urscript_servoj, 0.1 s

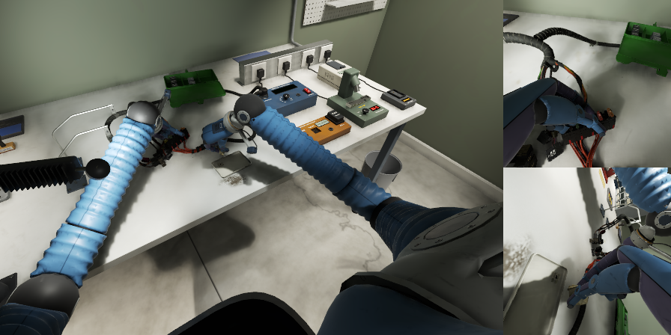R joints 21 39 -17 116 52 -74 -42, 686 -297 52, 39 -17 -91, 39 92 0, 11, tips 16 14 145, 16 43 141, 6 36 76, -9 33 64. L joints 48 0 -45 76 16 -74 95, 858 -209 42, 11 -64 -76, -83 -48 28, 11, tips 17 -21 145, 15 -58 142, 6 -36 72, -9 -34 62. Torso joints 438. Camera 69 -47 638, 59 -37 -72, -53 -85 0
servoj([0.3674, 0.6838, -0.3030, 2.0173, 0.9065, -1.2875, -0.7392]) # right
rq_move(231) # right
set_thumb([0.016, 0.014, 0.145]) # right
set_index([0.016, 0.043, 0.141]) # right
set_middle([0.006, 0.036, 0.076]) # right
set_ring([-0.009, 0.033, 0.064]) # right
servoj([0.8295, -0.0075, -0.7922, 1.3238, 0.2850, -1.2895, 1.6503]) # left
rq_move(231) # left
set_thumb([0.017, -0.021, 0.145]) # left
set_index([0.015, -0.058, 0.142]) # left
set_middle([0.006, -0.036, 0.072]) # left
set_ring([-0.009, -0.034, 0.062]) # left
set_torso([0.438])

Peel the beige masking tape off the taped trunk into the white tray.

servoj([0.2974, 0.7285, -0.2502, 2.0623, 0.9392, -1.2731, -0.7498]) # right
rq_move(240) # right
set_thumb([0.015, 0.016, 0.145]) # right
set_index([0.016, 0.041, 0.141]) # right
set_middle([0.007, 0.036, 0.074]) # right
servoj([0.8299, -0.0073, -0.7915, 1.3235, 0.2862, -1.2891, 1.6493]) # left
rq_move(254) # left
set_thumb([0.015, -0.026, 0.144]) # left
set_index([0.016, -0.051, 0.140]) # left
set_middle([0.006, -0.035, 0.071]) # left
